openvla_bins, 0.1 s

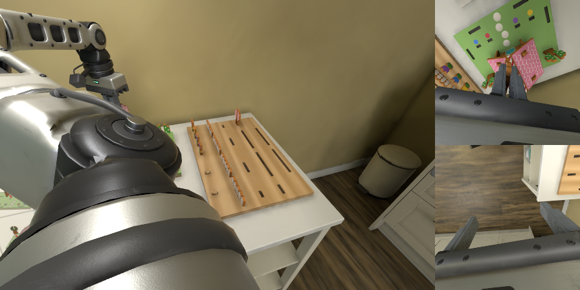R 305 62 196, 0 78 63, -44 -57 70, 110. L -309 -96 594, 0 78 63, -93 -24 30, 7. Base. Head 64 39. Camera 519, 0 -78 -63

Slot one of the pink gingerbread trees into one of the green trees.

128 128 128 128 128 128 255 116 125 129 129 116 118 0 128 128 128 128 128
